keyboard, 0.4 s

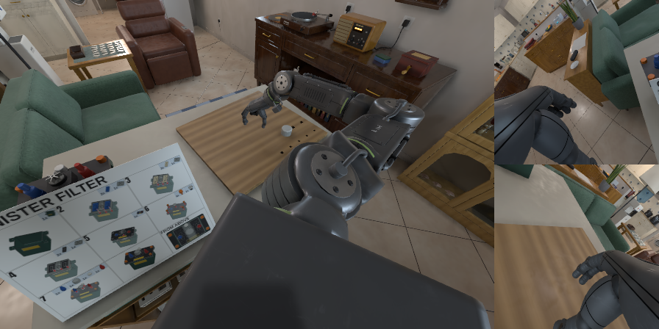R 29 458 566, -1 100 0, -94 -1 35, 58, tips 12 4 104, 20 75 105, 5 74 105, -9 34 55, -18 33 50. L -522 165 -83, 0 100 0, 89 0 -45, 81, tips 13 10 103, 18 -89 104, 3 -90 105, -11 -90 102, -24 -88 86. Base. Head -63 52. Camera 1409, 0 78 62, 100 0 0

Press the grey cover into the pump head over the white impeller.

R> d84 f14 w37 e4 x1
